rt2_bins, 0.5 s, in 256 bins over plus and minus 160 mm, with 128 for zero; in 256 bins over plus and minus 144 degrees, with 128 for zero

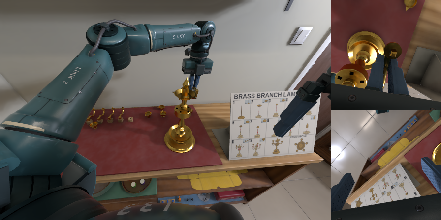R 320 -148 343, 0 0 -100, 0 100 0, 110. L 580 127 263, 3 2 -100, 52 -85 -1, 9. Base. Head 26 37. Camera 108 38 487, 72 35 -60, 44 -90 0

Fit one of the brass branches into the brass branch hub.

0 128 128 128 128 128 128 0 106 152 120 128 128 128 255 128 128 128 128 128
